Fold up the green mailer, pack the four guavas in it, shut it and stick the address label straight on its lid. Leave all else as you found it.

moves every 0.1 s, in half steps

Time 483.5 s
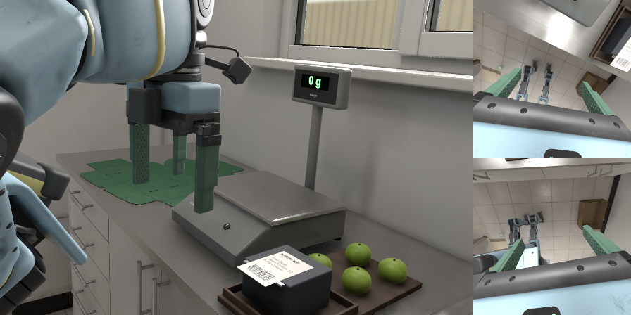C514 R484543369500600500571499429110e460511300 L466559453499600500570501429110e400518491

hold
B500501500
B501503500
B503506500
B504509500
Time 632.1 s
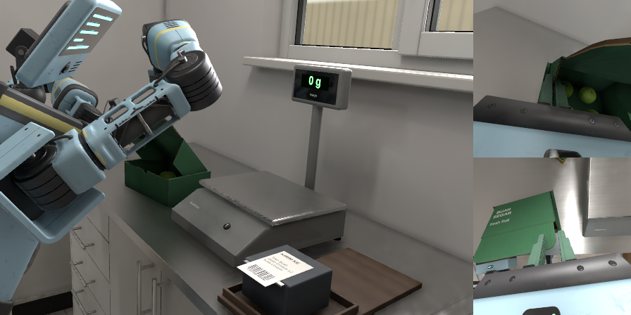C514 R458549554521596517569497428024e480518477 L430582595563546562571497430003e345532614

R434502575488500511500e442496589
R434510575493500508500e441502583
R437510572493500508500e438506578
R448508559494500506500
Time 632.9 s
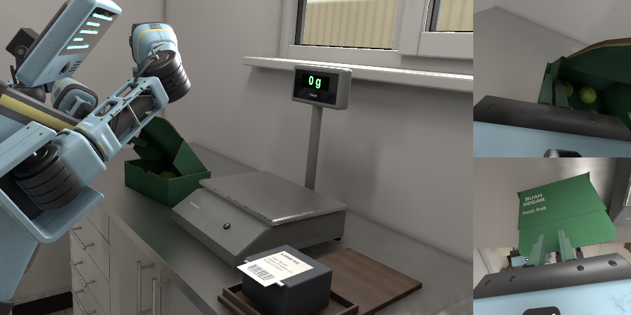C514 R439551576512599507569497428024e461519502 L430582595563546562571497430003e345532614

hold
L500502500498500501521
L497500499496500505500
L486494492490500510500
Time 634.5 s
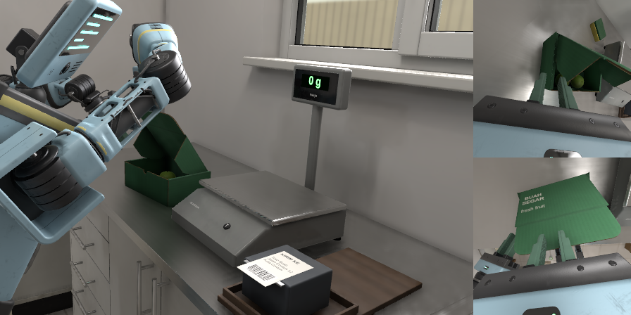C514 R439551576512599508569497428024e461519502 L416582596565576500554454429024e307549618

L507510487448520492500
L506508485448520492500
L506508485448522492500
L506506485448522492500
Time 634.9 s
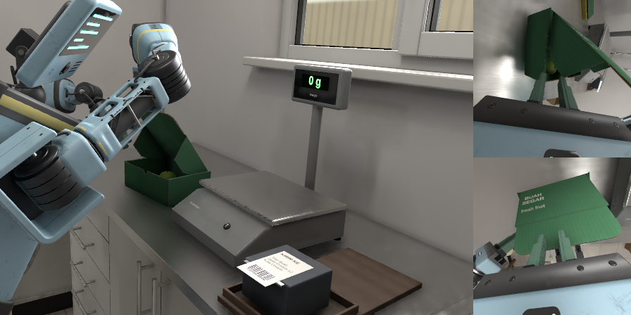C514 R439551576512599508569497428024e461519502 L417583594565568466543430443024e304556618

L504506486448522492500
L503504489458518494500
L502502492468514495500e512516505
L502500495482508496500
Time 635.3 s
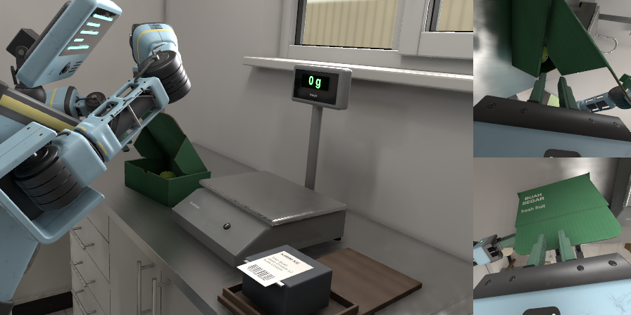C514 R439551576512599508569497428024e461519502 L418584592561548437534412466024e307562619

hold
hold
hold
hold
R506500499498498501476 L511516487498500501476
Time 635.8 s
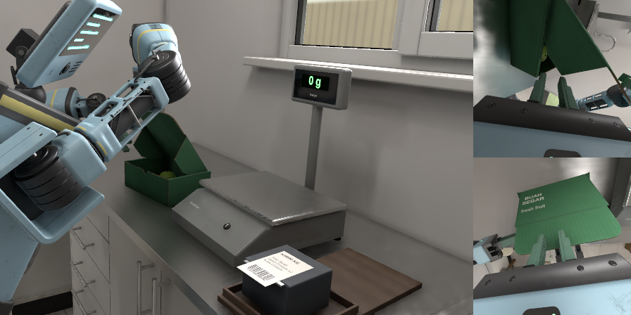C514 R439551576512599508570497428023e461519502 L418584591561547436533412466024e307562620

R510500497 L523530476
R507502496 L528532473
R501504497 L525528475
L517524481
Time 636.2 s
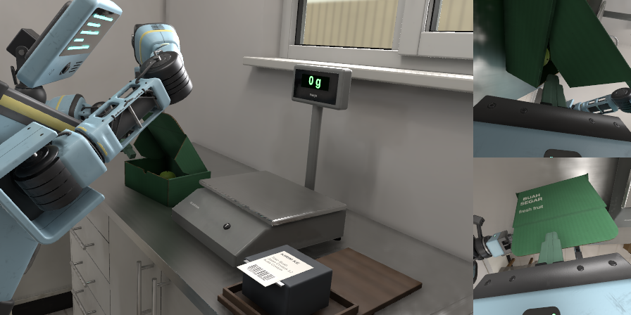C514 R440552575511599507570497429000e462520502 L423590586560547436533412467000e312564621

R495504496 L509518491
R484516484 L503510496
R474528473
R476528474496500505500
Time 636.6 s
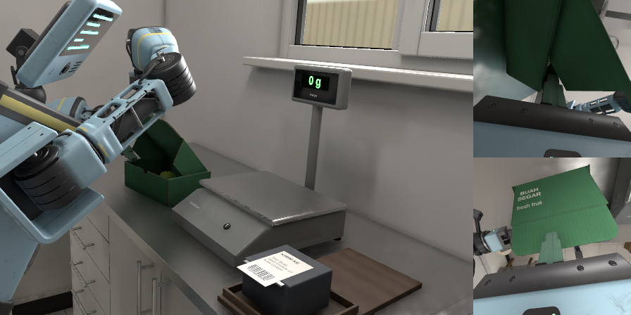C514 R436556571511599507570497429000e464520500 L424593584561547436533412467000e313565621

R483524482491500509500
R483534486490500510500
R482544485486500512500
R489550488485500515500
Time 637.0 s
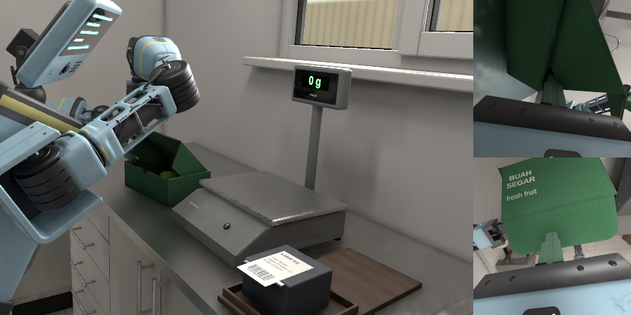C514 R433563568502600498570497429000e467524501 L424593584560547436534412467000e313565621

R495550496484500516500
R501546502484500516500e504530516
R505540504484498516500
R507534508488500511500
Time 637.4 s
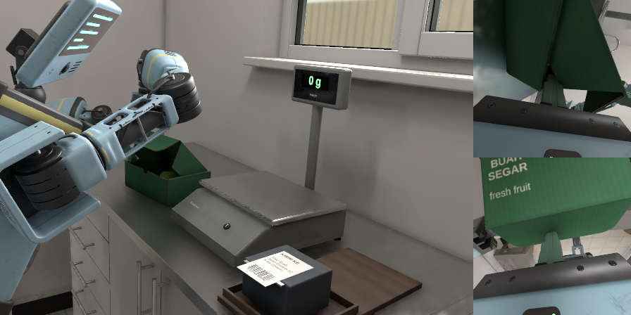C514 R433570568491599488571498429000e468531504 L424593584560547436534412467000e313565621

R506526506492500507500
R500508500498500501500
R495492496504500495500
R494482494506500494500
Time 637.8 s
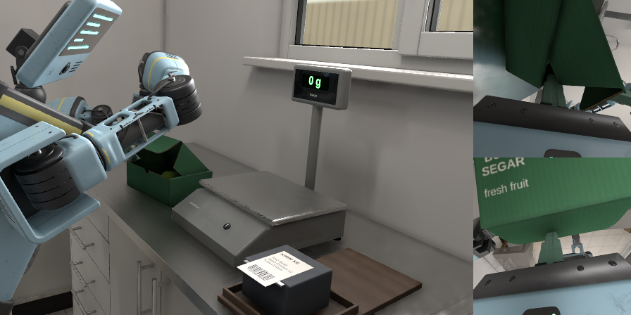C514 R433571568491599487571497429000e468532505 L424593584561547436533412467000e313565621

R497480495506500494500
R498488497504500495500
hold
hold
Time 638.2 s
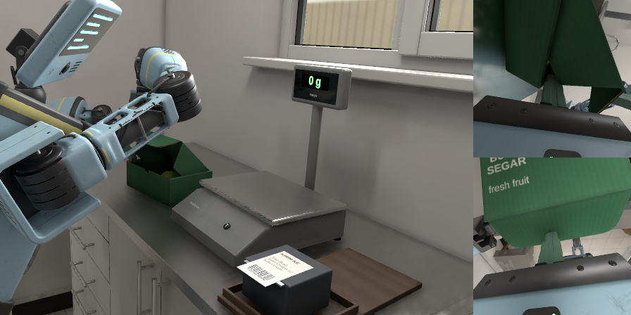C514 R432569567493599489571497429000e468530503 L424593584561547436533412467000e313565621

L496496505
L491488509
L486478524500502500500
L485472543
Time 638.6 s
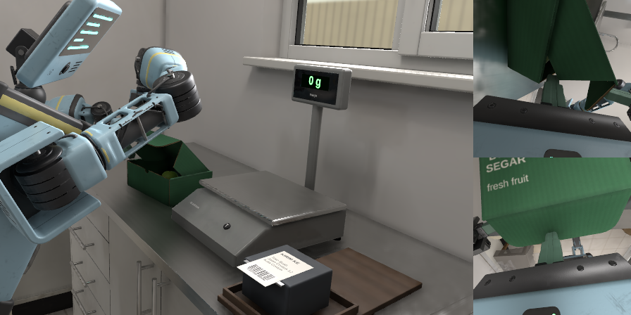C514 R432569567493599489571497429000e468530503 L422590588560547435533412467000e312565621

L498472565504506503500e515486503
L515478581506508503500e542482509
L534490582507510505500
L548498578508510507500
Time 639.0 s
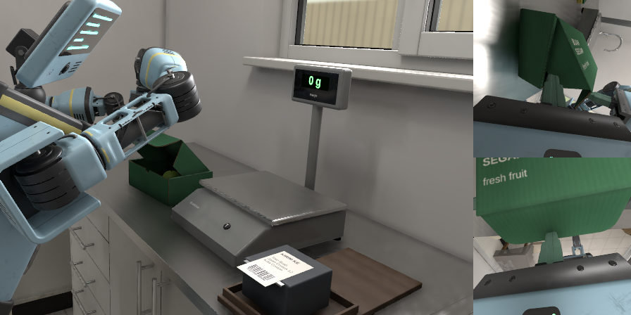C514 R432569567493599489571497429000e468530503 L427586605554552434533414461000e319562622

L565496567510510506500
L579500555508510507500
L585500542508510507500e627482489
L584502531507508505500
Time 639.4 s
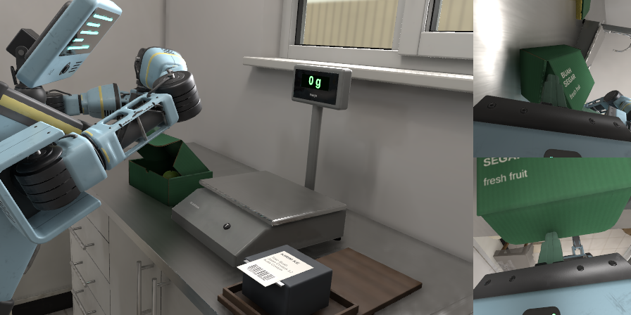C514 R432569567493599489571497429000e468530503 L443586616547558433534418453000e344560621

L587506513505506504500
L591512495505504504500
L587522472504502503500
L578532455
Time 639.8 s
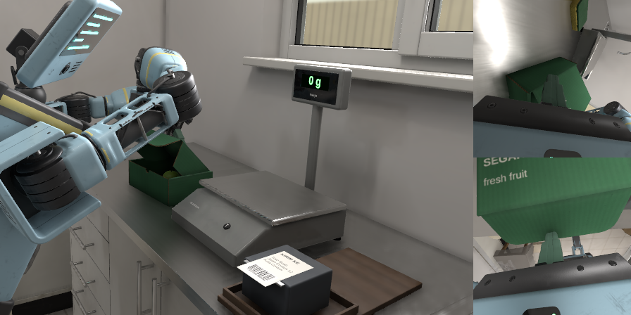C514 R432569567493599489571497429000e468530503 L462589613543560433534420450000e369560613

L545548450
L509556454
R504504507498502501500 L482544464e452516524
R510508513497504504500 L475518468e448500522
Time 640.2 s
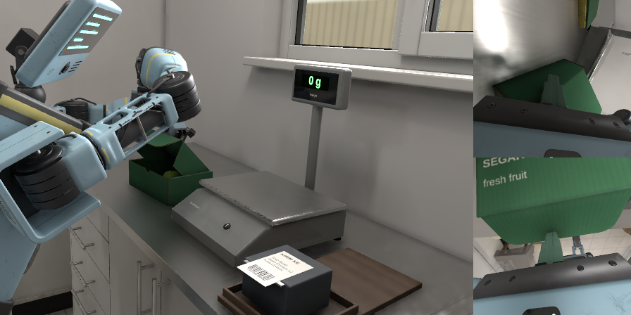C514 R433569568492599489570497429000e468530504 L463598603544561433534420450000e367564614

R511514512496502505500 L482502480
R512522509494500506500 L491502489
R510522510496500505500
R510522510497500502500
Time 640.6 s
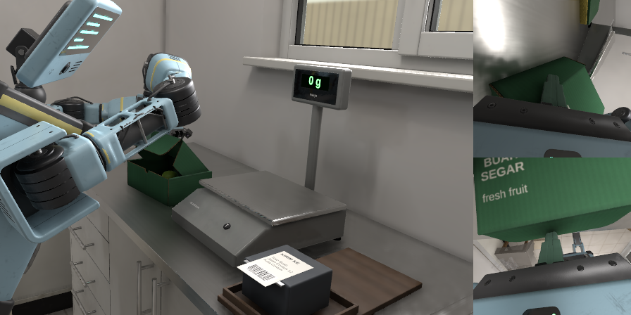C514 R435573570488598485570498429000e468533506 L461599602544561434534420450000e363564616

R509520509498500501500
R509524509
R503554501
R493590492
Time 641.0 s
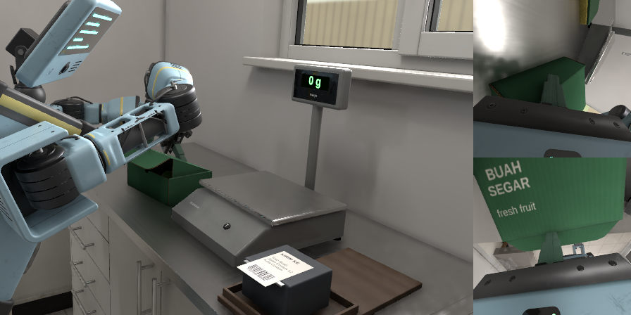C514 R435581570487598484570498429000e469537507 L461598602545561434534420450000e363564616

R501580497510502490500
R516546512521502479500
R522524520527502474500e507478484
R526518522527502474500
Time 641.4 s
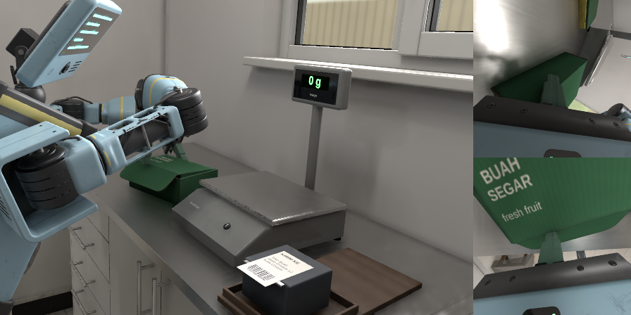C514 R435591571500600496570497429000e472539504 L462598604546561436535421450000e363564616

R528516521525502475500
R525518520524504477500
R522520520522504481500
R521526518518502483500
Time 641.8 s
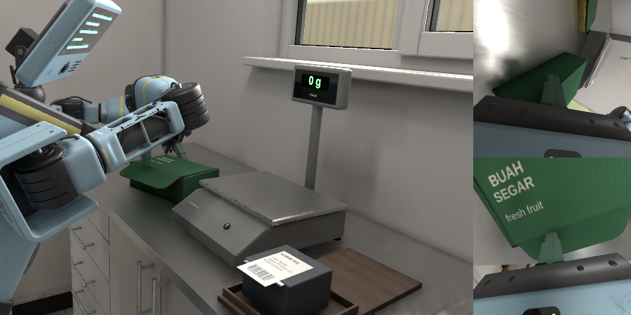C514 R436593572512599508570497429000e473536502 L462598604548561437535421450000e362564616

R519532514513502486500
R517536511510504490500
R517538511
hold
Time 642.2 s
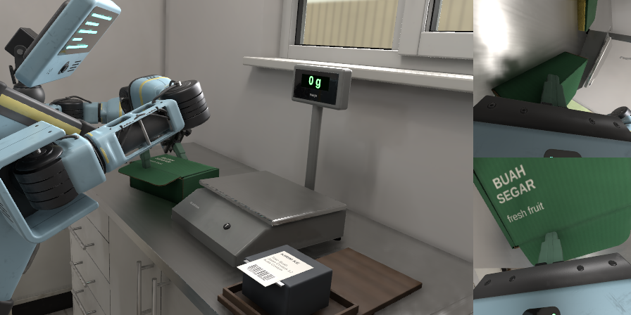C514 R436593571516598513570498429000e473534501 L462598604548561437535421450000e362563616

hold
R508514507502500499500 L495502487497506502500
R498492501500498500500 L500500496498500501500
R495470496496490505500 L502498499498496501500
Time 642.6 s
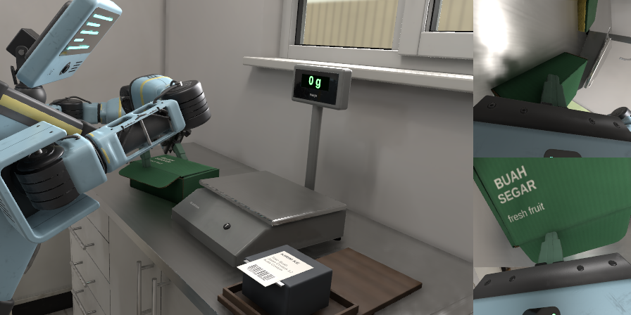C514 R436592571515598512571498430000e473534501 L462598604549561437536421450000e361564616

R494448490489482509500 L503496498497490502500
R496434481483482511500 L504496500497488502500
R493428479483486514500 L505500502497488502500
R493436479483492514500e491478496
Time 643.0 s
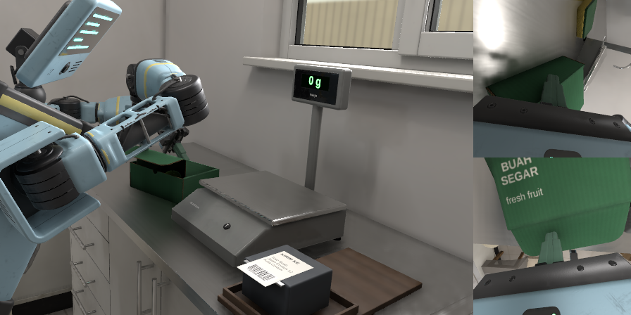C514 R434577567504600502579498439000e473532500 L463598604553560440541420456000e359563617

R494450481485496510500
R496472489492500507500
R498492497
hold
hold
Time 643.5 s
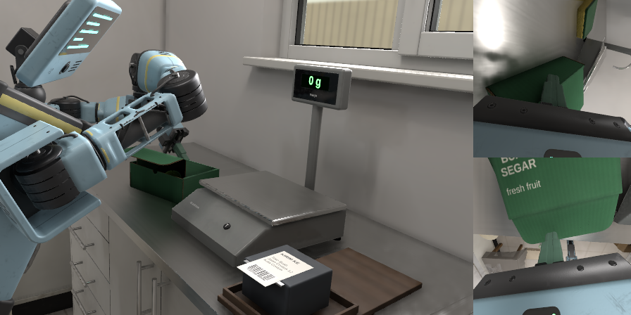C514 R433572565500600497579498439000e471529500 L463598604553560440541420456000e359563617

R484506479497500502500 L504500495
R466512459493500504500 L507502492
R461524451491500505500 L506502490
R466538455490500508500 L502500492
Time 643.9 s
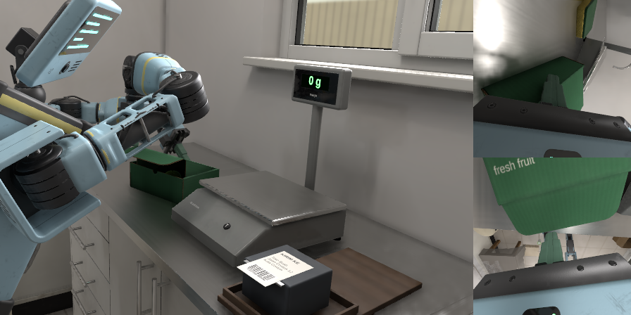C514 R428575558498600492579497439000e473530498 L464598602553560440541420456000e360563617

R478552473492500507500
R493556492493500504500e509526504
R507542508498500501500
R513524516503500498500
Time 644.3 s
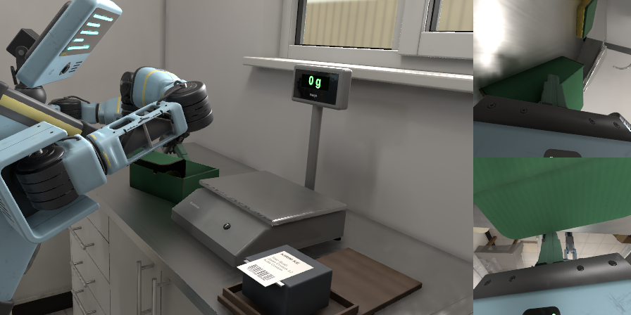C514 R426586556495599488580497440000e475535499 L464598602553560440541420456000e360564617

R511518517505500497500
R510520515506500494500
R514518517511500491500
R517514523515500490500
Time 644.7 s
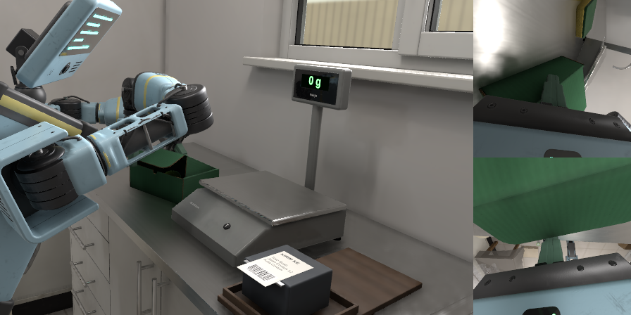C514 R428590559499600494580497440000e476536499 L464598602553560440541420456000e360563617

R522510527518500488500
R524506530521502484500
R527502533521502484500
R529498536519500485500
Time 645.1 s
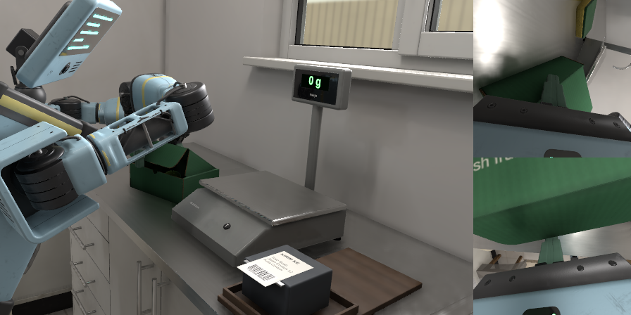C514 R433591565509599508579498439000e476535498 L464598602553560440541420456000e360563617

R530498538517500486500
R528496535515500490500e496488497
R517498523508500493500
hold
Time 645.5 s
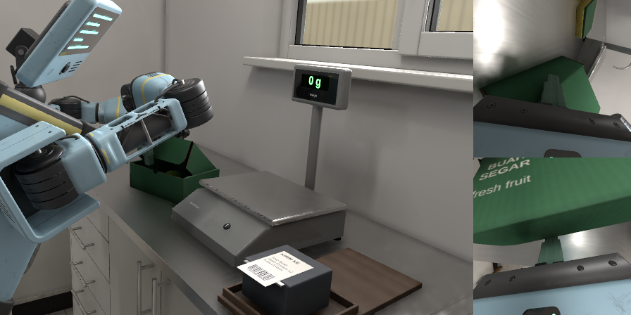C514 R438590572517597518579497439000e475533498 L464598602553560440541420456000e360563617

R501500502502500499500
hold
R500500500
R501508502498500501500
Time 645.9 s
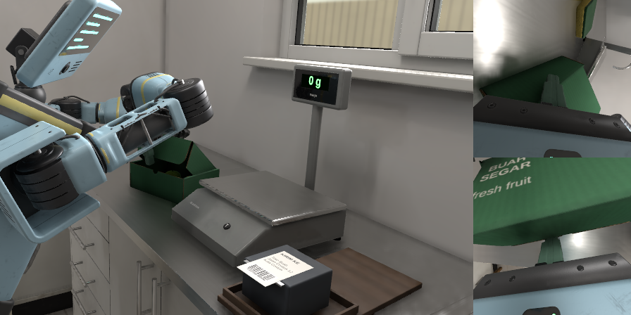C514 R438590572517597519579497439000e475533498 L464598602553560440541420456000e360563617

R502514503497500502500
R502518503495500503500
R502518503 L498496501501500502500
R501512502499500503500 L500468512504502507500
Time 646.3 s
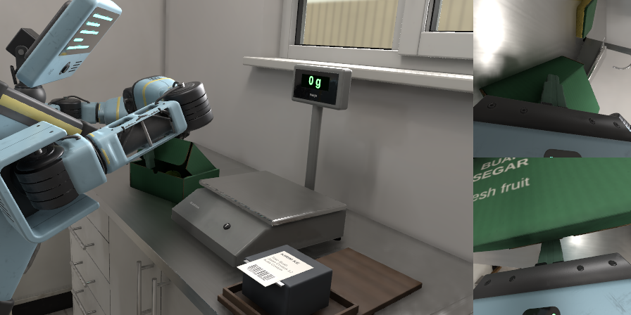C514 R439593573516597516579497439000e475535500 L464598602553561441541421455000e360563617

L495438519509502511500
L473430501510502515500
L449436474510504515500e461440508
L440446453e440448511
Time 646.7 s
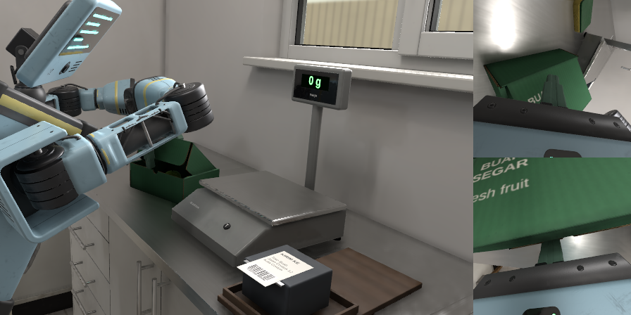C514 R439593573515597516579498439000e475535499 L458584602545570444547428449000e358552617

L445462446
L462486461
L484502484
L497508495
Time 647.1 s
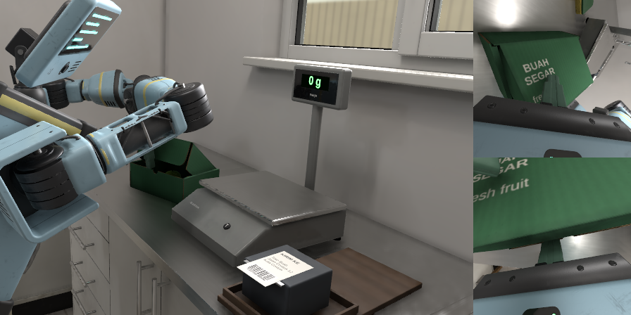C514 R439593573515597516579498439000e475535499 L450579594545571445548429448000e348548619

hold
hold
L500506496
R500504500 L499510494
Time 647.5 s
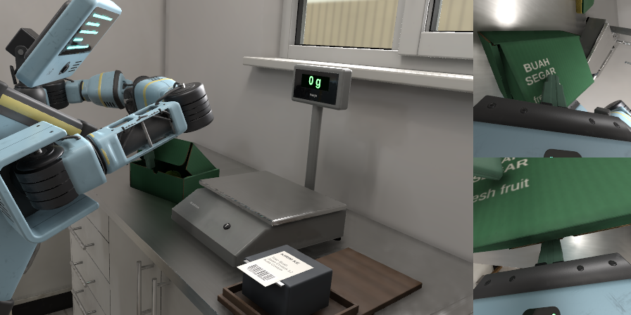C514 R439593573515597516579498439000e475535499 L449580593545570445548429448000e348548619

R500500500 L497512490
R500494500 L494514490
R500488500 L493518488
R499484503 L493518488
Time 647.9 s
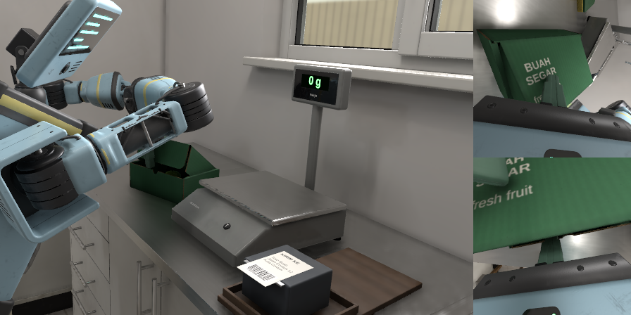C514 R438593572515598516579498439000e475535499 L449581592545570445547429448000e346549619

R499482503 L494520490
R500482500 L494522490
R498486497 L495518491
R496488493 L497514495501500502500
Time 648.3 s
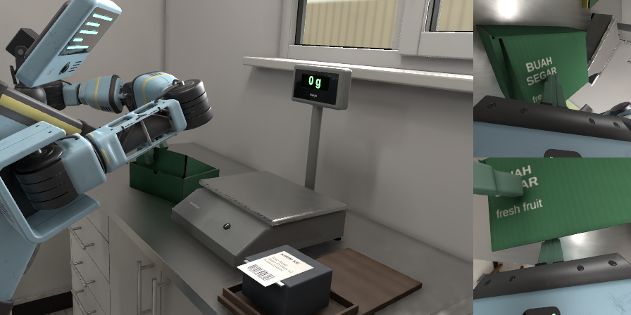C514 R438589572515598516579498439000e475534499 L447584590545570445548429448000e345550620

R489478483 L496514493
R484464475 L496516493
R492450461 L496518493
R508440448 L497520495
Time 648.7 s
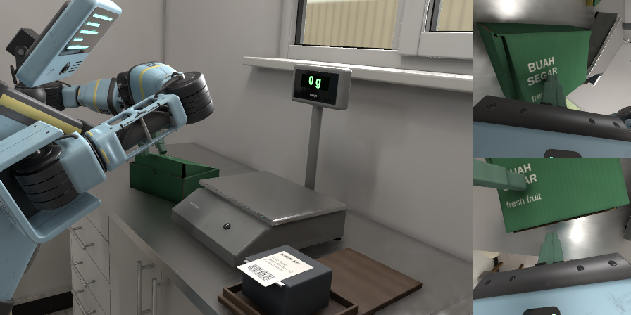C514 R436581565515597516579498439000e475529495 L446588589545571445548429448000e344551620

R531440441 L497520495
R546450442e530478435 L498516497
R534470463 L498510497
R512490489 L499504498
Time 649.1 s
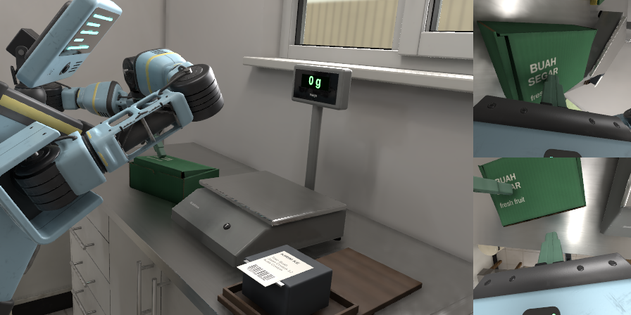C514 R443572555515597516579498439000e481525483 L446590588544571445548429448000e344553621

hold
hold
hold
hold
L499510498
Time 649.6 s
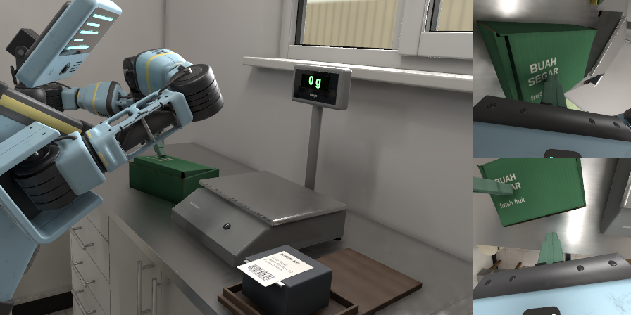C514 R443572555515598516579498439000e481525483 L446590588544571445548429448000e344553621

R500500500 L498518497500498500500
L498522497
L499520498
Le500498500
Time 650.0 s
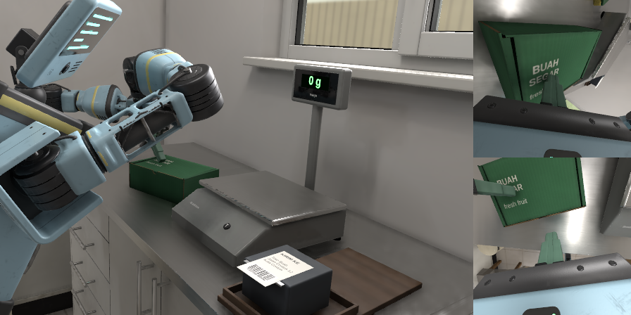C514 R443572555515598516579497439000e481525483 L446594588545570445548429449000e343554621

L499508498
hold
hold
R515500482508508502526 L495484503
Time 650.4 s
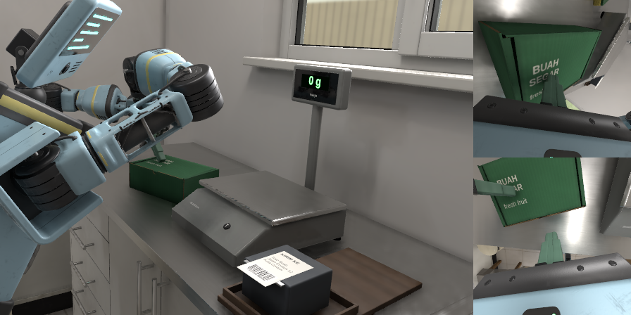C514 R443572555515597516579498438000e481525483 L446594588545570445548429449000e343553621

R532498464517518506500 L488460507
R543496453523524508500 L477436508507498505500
R543496451523524508500 L461432508514498508500
R545496450524526510500e534516405 L449452508520498512500e467446491
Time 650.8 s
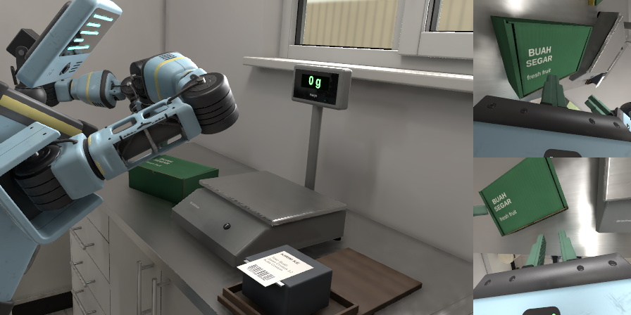C514 R452571544514594531567514427026e489528467 L439581590543576451552435444000e339547620

R545496450524526510500 L444476506527496515500
R547496449525526509500 L443488504529496518500
R548498450524526507500 L442496503529498518500
R551496448523526508500 L442496503529498518500
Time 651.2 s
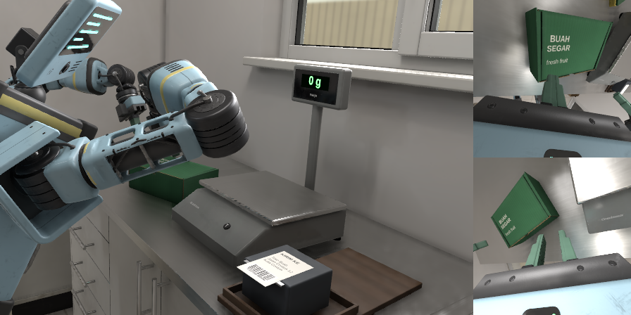C514 R463570533515587546550533420026e494534444 L426579592534590471560456433000e332537618

R554494445523526508500 L442494503529496518500
R558494440524526507500e493544389 L442494503530496517500
R560496439524526505500e484544390 L445494503528496517500e483486494
R551496448518522504500 L455494502522498515500e490498499
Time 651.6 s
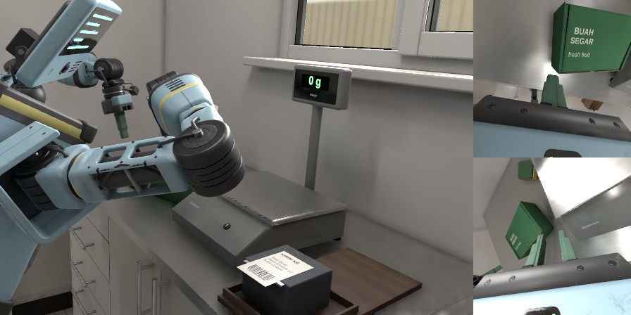C514 R475569520521579558532551420026e492544420 L414577593523597492566478428000e327532616

R542496461515518503500 L467496502517498511500e493498499
R540496464514516504500 L470498503515498510500e493498499
R537496463513516502500 L471496502514498508500e493498499
R537496463513516502500 L473496501512500509500e498502501
